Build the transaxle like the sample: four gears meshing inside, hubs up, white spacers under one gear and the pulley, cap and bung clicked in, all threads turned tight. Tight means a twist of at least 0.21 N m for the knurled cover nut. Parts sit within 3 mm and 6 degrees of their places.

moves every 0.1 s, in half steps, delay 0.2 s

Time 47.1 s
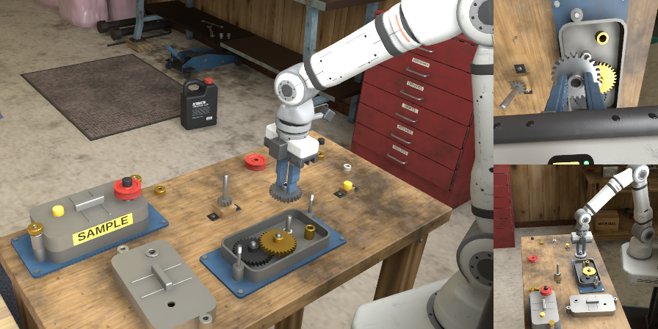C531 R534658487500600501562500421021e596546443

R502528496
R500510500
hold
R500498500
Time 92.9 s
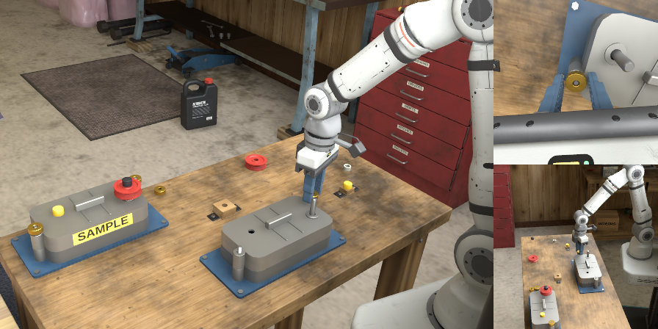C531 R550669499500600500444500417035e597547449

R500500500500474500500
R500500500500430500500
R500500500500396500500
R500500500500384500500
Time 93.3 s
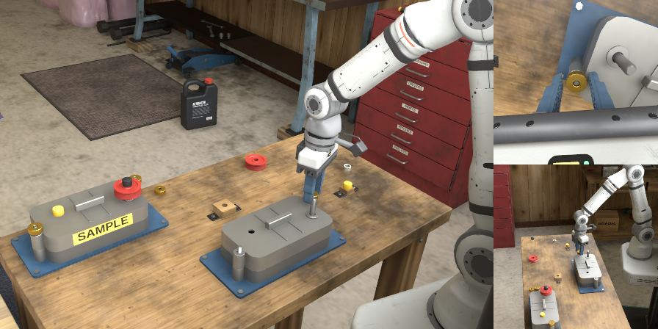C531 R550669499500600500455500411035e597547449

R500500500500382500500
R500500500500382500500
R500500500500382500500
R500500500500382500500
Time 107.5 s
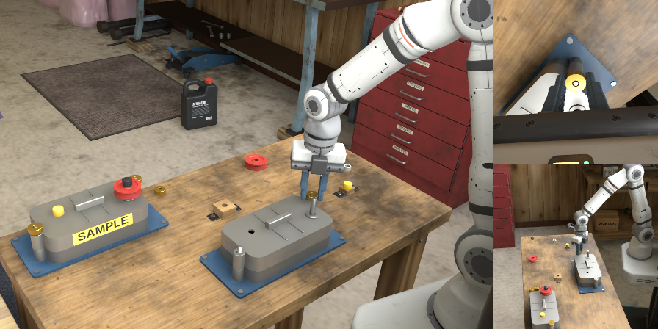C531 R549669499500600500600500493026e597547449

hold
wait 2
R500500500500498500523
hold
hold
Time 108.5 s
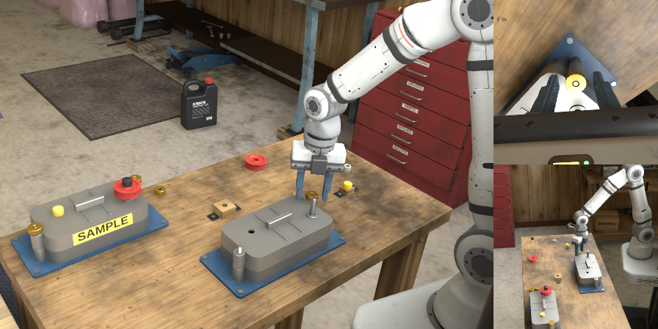C531 R549669499500600500600500495049e597547449

R498480499
R490462502
R466452510
R438454520
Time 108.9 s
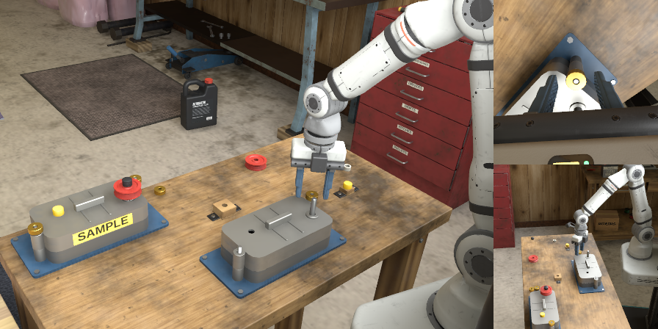C531 R549667499500600500600500495049e597547448

R410470528
R396486531
R390500530
R389508532
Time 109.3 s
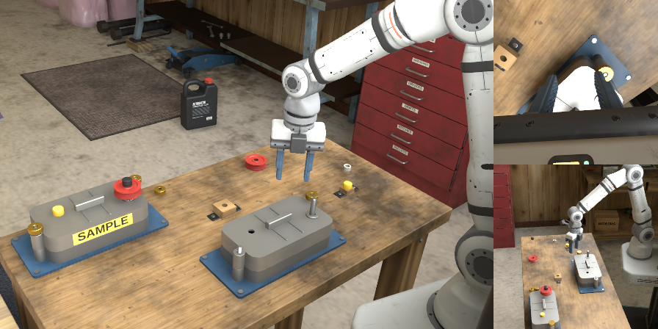C531 R535659503500600500600500495049e594548449

R389514532
R391516533
R391518533
R392518531
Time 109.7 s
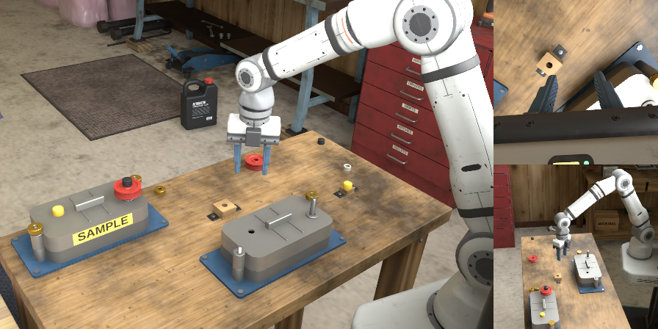C531 R512661509501600500600499495049e579556458

R390520530
R390520530
R392524531
R396530532
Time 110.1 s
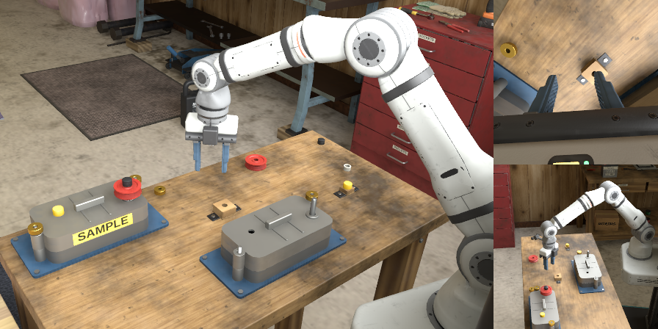C531 R490665515501600500600499495049e563569465

R401538530
R411544526
R436548519
R462544513
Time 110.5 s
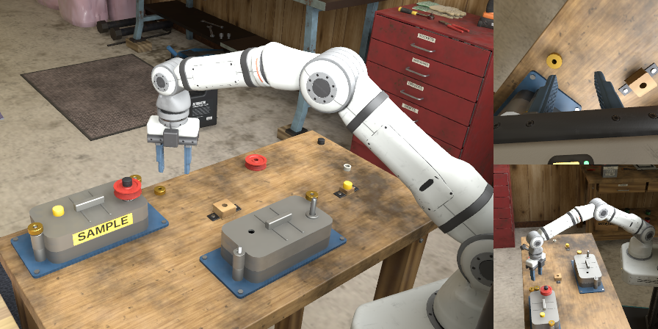C531 R469672521501600500600499495049e547588472

R484530506
R495516502
hold
hold
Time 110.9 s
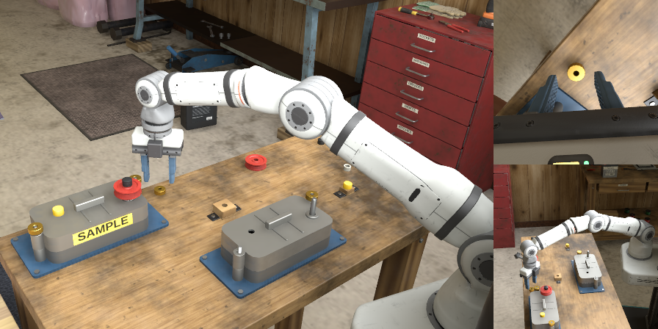C531 R462680523500600500600500495049e540603475

hold
R503514499
R503528497
R503534497
R501530498
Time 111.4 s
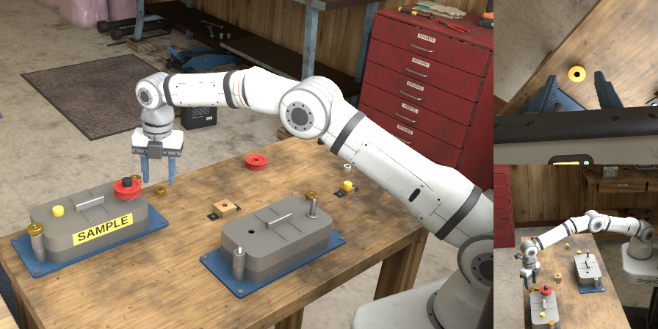C531 R462681523500600500600500495049e540604475

R500520500
R500512500
hold
hold
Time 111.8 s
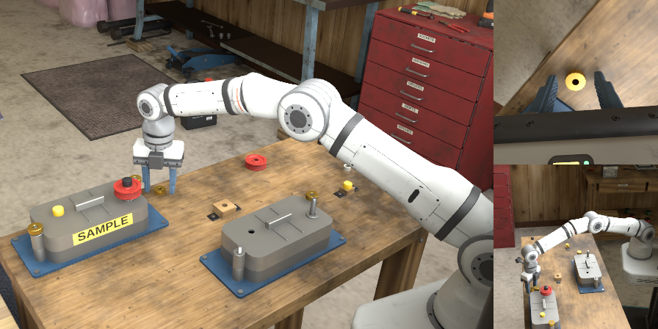C531 R462687523500600500600500495049e539605475

hold
hold
R500500500500500500473
hold
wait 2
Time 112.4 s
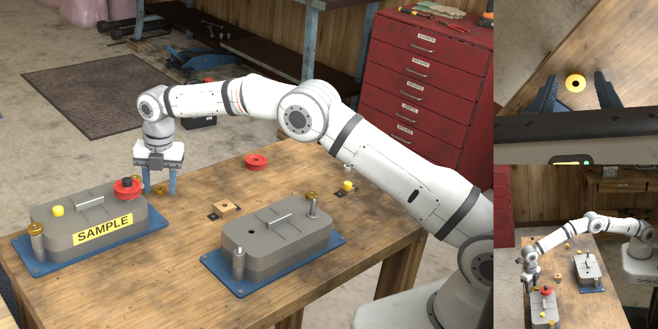C531 R462688523500600500600500495049e539605475

hold
hold
R501496498
R504482495500498500500
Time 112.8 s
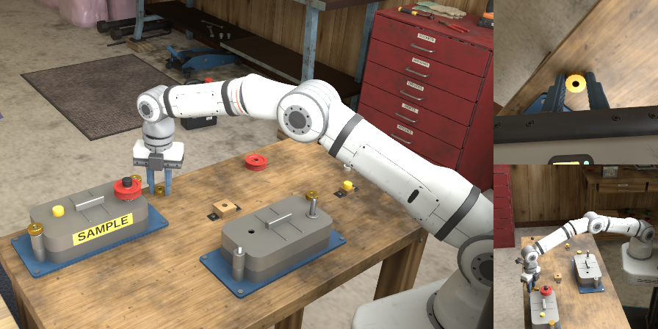C531 R462688523500600500600500495027e539606475

R506464490500494500500
R519452471500482500500
R531450452500470500500
R541452439500464500500
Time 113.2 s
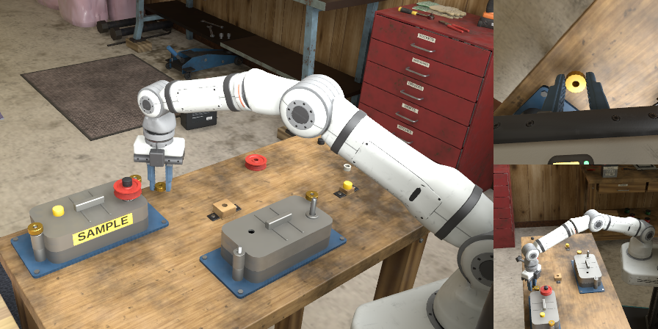C531 R463683522500600500600500498027e540603475

R545456434500462500500
R545462432499462497500
R546466430499462497500
R546468430498462499500
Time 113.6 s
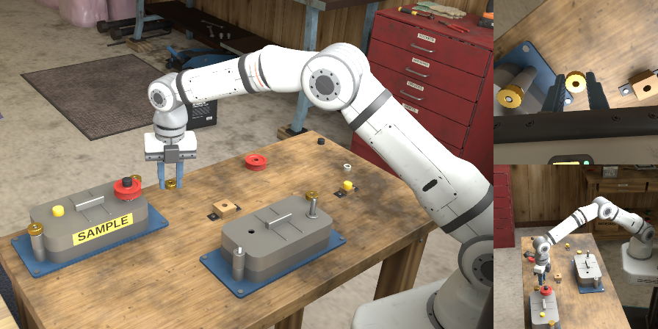C531 R471674509500600501597500524027e547585467

R547470429500462500500
R547470429500462500500
R547472429500462500500
R546472430498462499500
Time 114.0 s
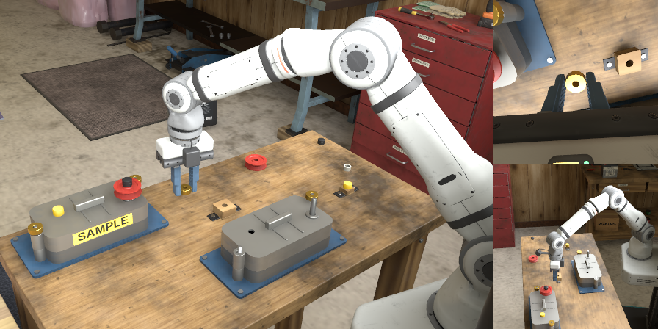C531 R481668495500600501587500549027e556571458

R546472430499462497500
R547472429499462497500
R545474428500462500500
R547474429500462500500
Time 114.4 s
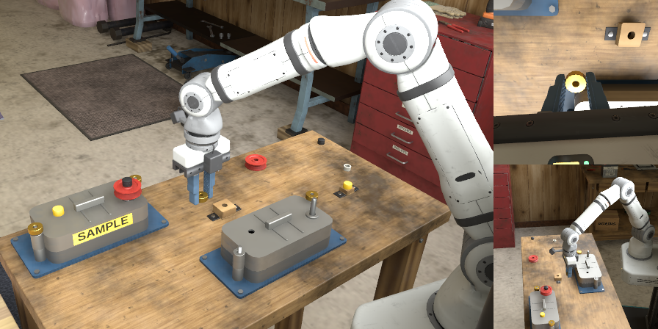C531 R490662481500600501570499571027e565560449

R547478429500462500500
R547482429498462499500
R547488429498462499500
R545500432498464499500
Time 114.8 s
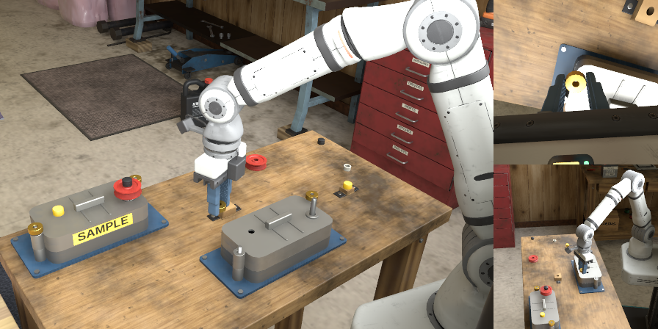C531 R500657466500600501549499587027e576553441

R541514439500466500500
R525530461500474500500
R512540481501484498500
R504534495
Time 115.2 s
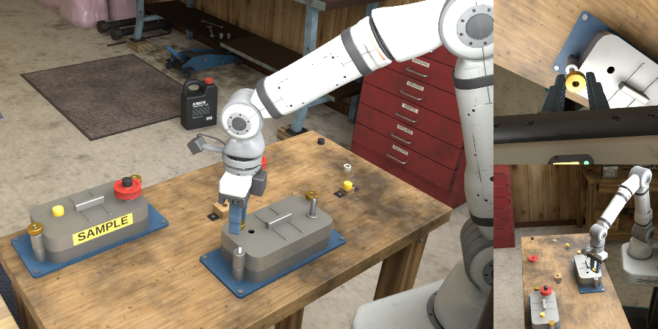C531 R509658453500600501525500597027e585548435

R501520498500498500500
R500506500
hold
hold
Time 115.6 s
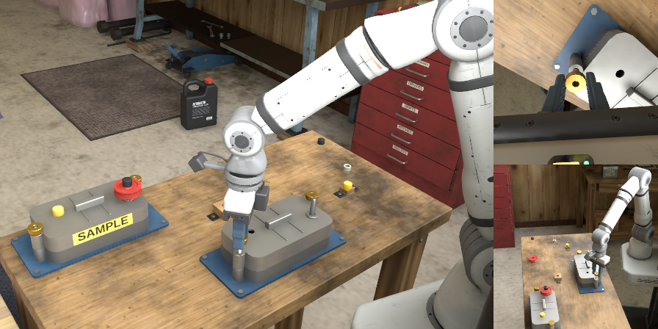C531 R510664451500600501520499598027e583549434

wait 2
R500502500
R500504500
R500506500
R500506500
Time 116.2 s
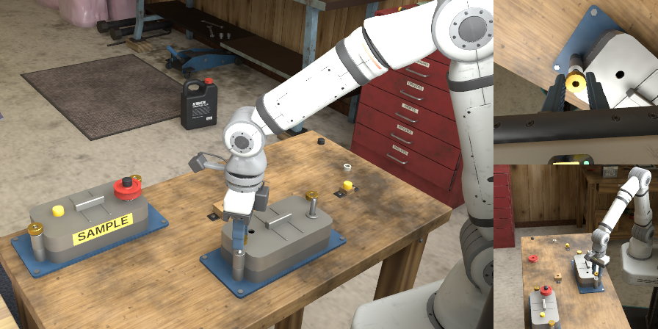C531 R509664451500600501520499598027e583549434

R501506498
R501508498
R500508500
R500508500
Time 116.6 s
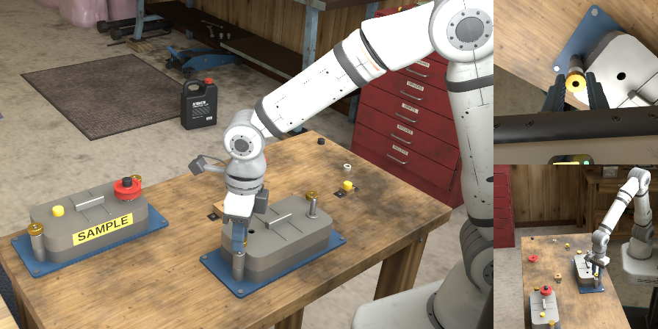C531 R509666451500600501520499598027e582549435

R500508500
R500508500
R500508500
R502508501
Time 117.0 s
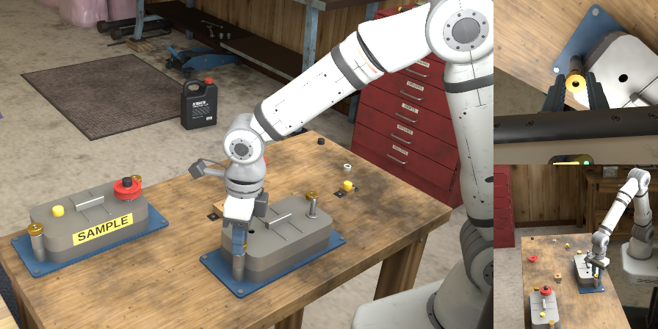C531 R509668451500600501520499598027e581550435

hold
R500500500
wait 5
R500500500500512500500
R500500500500546500500
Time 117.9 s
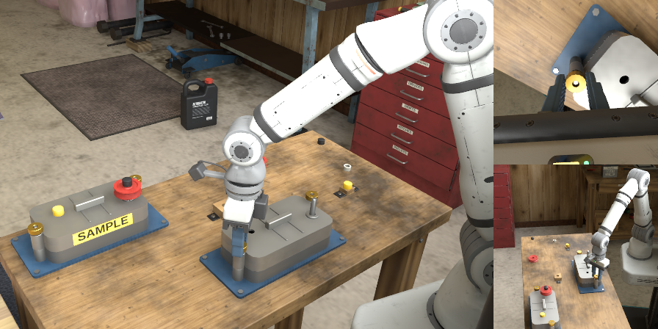C531 R509669451500600501520499598027e580550435

R500500500500580500500
R500500500500596500500
R500502500500598500500
R500502500500598500500
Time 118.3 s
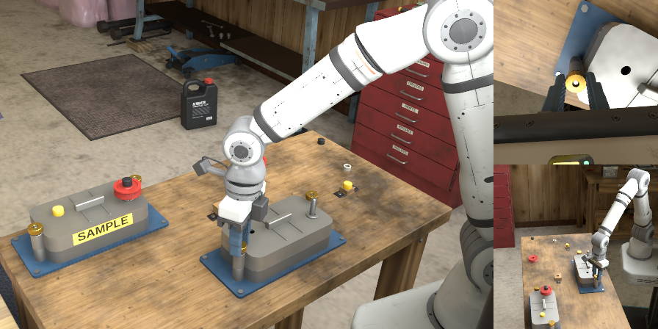C531 R509669451500600501548499588027e580550435

R500500500500598500500
R500500500500598500500
R500502500500598500500
R500502500500598500500
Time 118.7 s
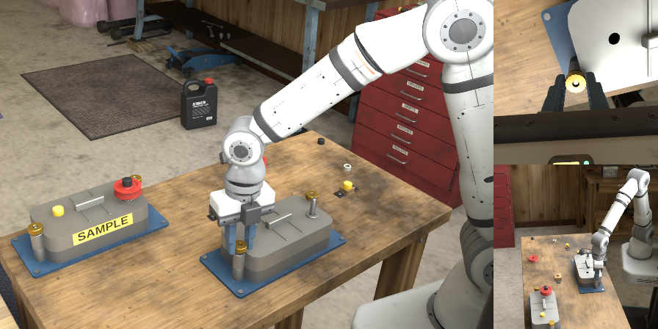C531 R509669451500600500593499537027e580550435

R498500499500598500500
R498502499500598500500
R498502499502600501500
R498500499502600501500
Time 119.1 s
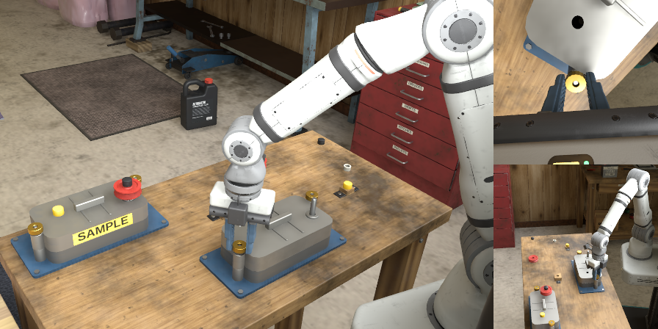C531 R509669451500600500595500469027e580550435

R498502499500598500500
R498502499499598502500
R498500499501598503500
R498500499500580500500
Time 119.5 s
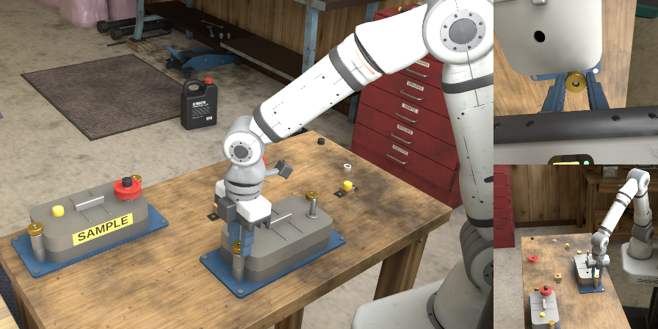C531 R510669451501600500552500415027e580550435

R498500499500544500500
hold
hold
R498500499500500500510
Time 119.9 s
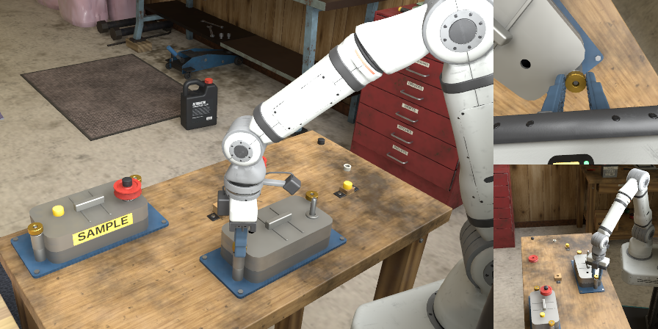C531 R510669451500600500501500400027e580550435

R498500499500500500508
hold
hold
R500500500500494500500
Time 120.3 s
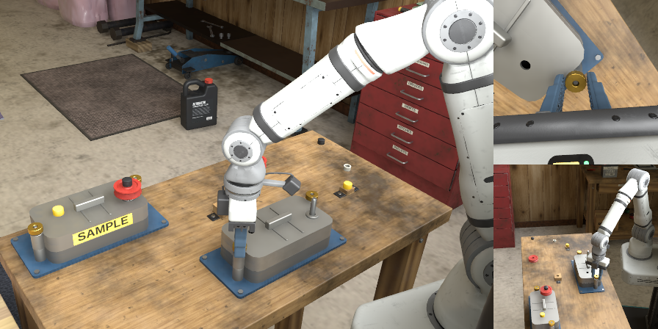C531 R509669451500600500500500400034e580550435

R500500500500458500500
R500500500500414500500
R502500501499388502500
R502500501499384502500
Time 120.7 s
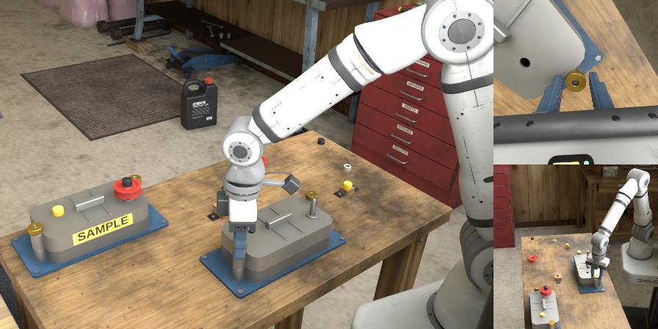C531 R509669451500600500511500401035e580550435

R500500500500384500500
R500500500500382500500
R500500500500382500500
R500498500500382500500
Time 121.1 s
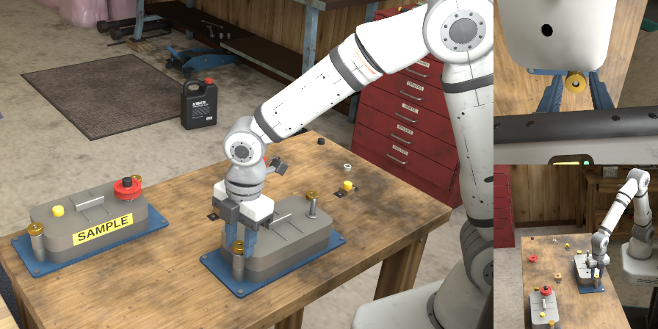C531 R509669451500600500579500439035e580550435

R500498500500382500500
R500500500500382500500
R500500500500382500500
R500500500500382500500
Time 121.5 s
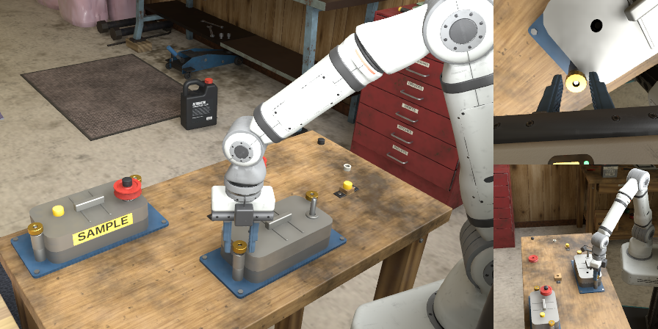C531 R509669451500600500598500518035e580550435

R500500500501382498500
R502500501501384498500
R500500500500384500500
R500500500500382500500
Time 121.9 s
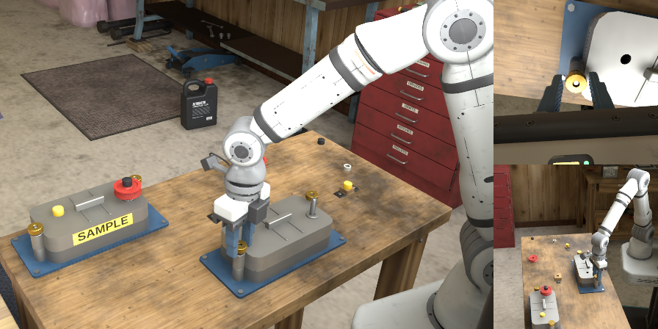C531 R509669451500600500553500585035e580550435

R500500500500382500500
R500498500500382500500
R500498500500382500500
R500500500500382500500
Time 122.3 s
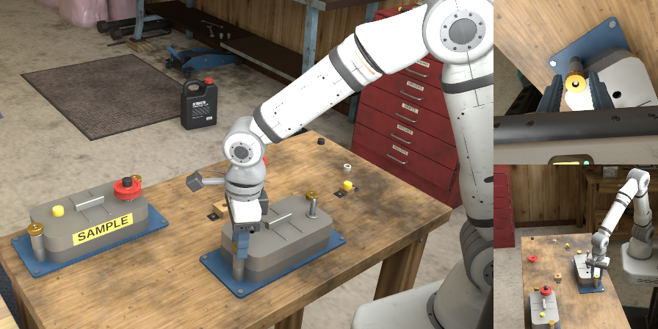C531 R509669451500600501473499596035e580550435

R500500500500382500500
R500500500500384500500
R500500500500384500500
R500500500500382500500
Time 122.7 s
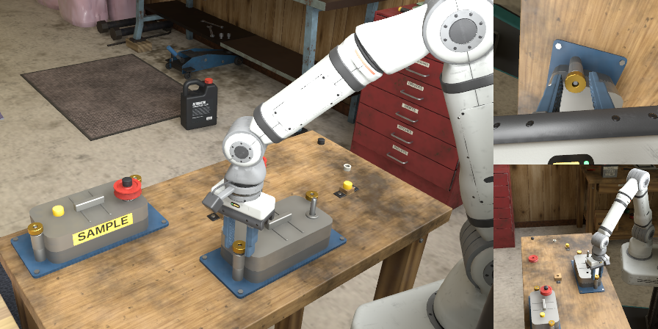C531 R509669451500600500410500544035e580550435

R500500500500382500500
R500498500500382500500
R500500500500382500500
R500500500500388500500
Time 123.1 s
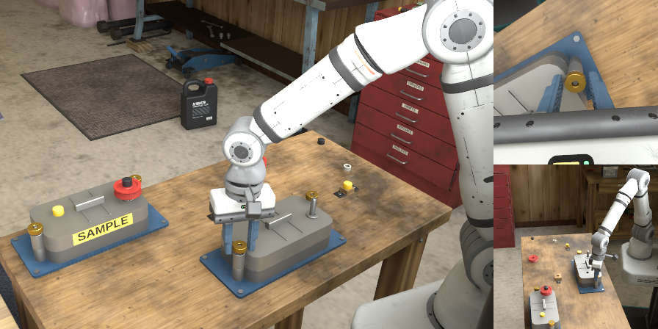C531 R509669451500600500407500463035e580550435

R500500500500424500500
R500498500500468500500
hold
R500500500
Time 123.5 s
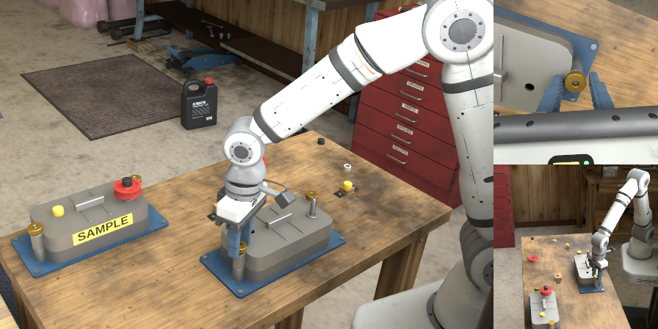C531 R509669451500600500455500411035e580550435

R500500500500500500487
hold
hold
hold
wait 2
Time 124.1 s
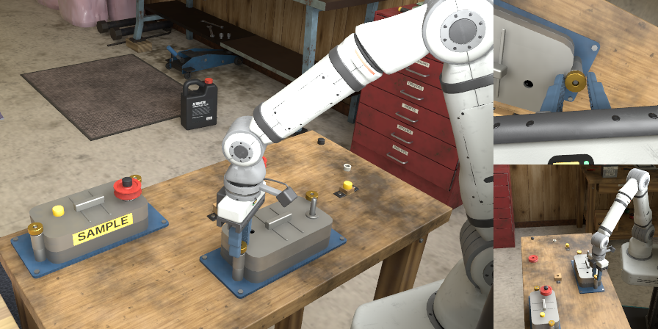C531 R509669451500600500458500409028e580550435

R500500500500506500500
R500500500500542500500
R500500500500586500500
R500500500500612500500
R500500500500618500500
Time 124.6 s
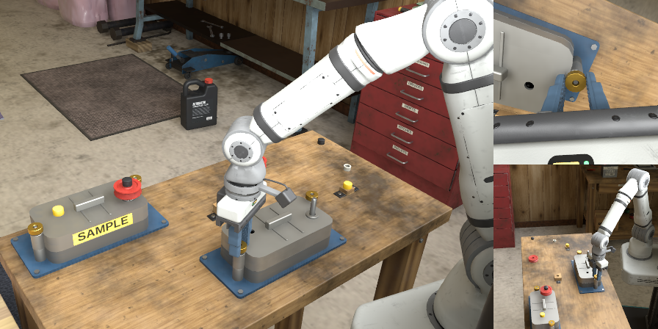C531 R509669451500600500448500415027e580550435

R500500500500618500500
R500500500500618500500
R500500500500618500500
R498500499500618500500
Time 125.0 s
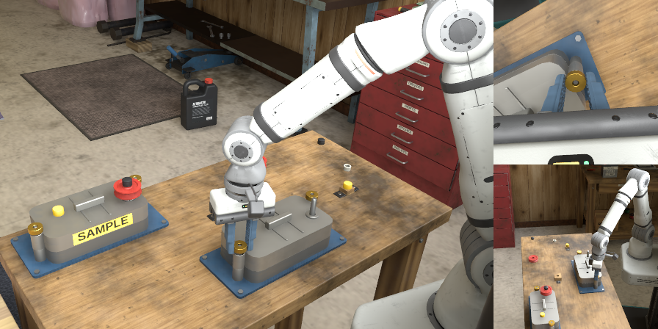C531 R509669451500600500402500479027e580550435

R498500499500618500500
R498500499500616500500
R498500499500618500500
R498500499500618500500
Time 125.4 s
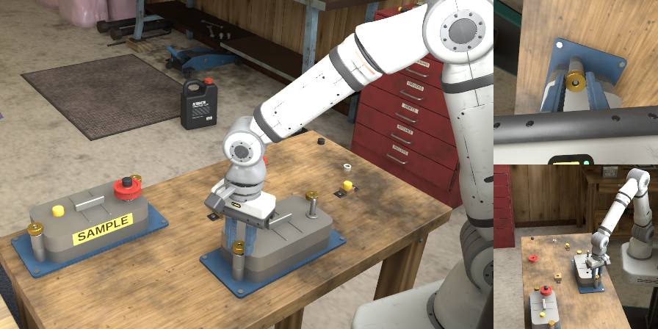C531 R510669451500600500419500558027e580550435

R498500499500618500500
R498500499500618500500
R498500499500618500500
R497500501500618500500
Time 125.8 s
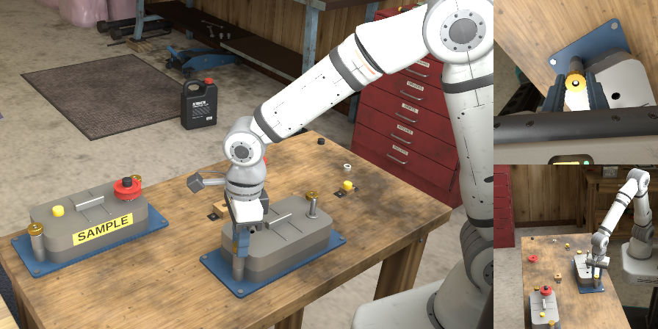C531 R510669451500600500488500599027e580550435

R497500501500618500500
R497500501500618500500
R497500501500618500500
R499500502500618500500
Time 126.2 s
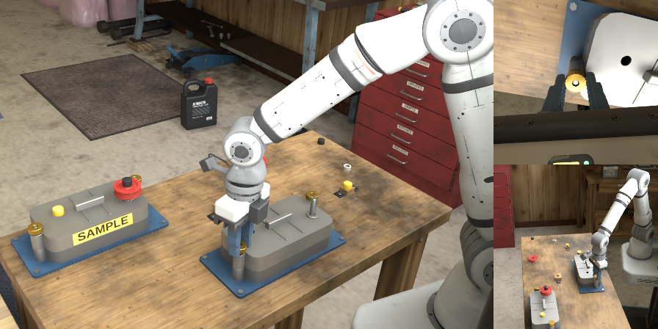C531 R510669451500600500566500575027e580550435

R499500502500618500500
R499500502500618500500
R499500502500618500500
R499500502501618498500
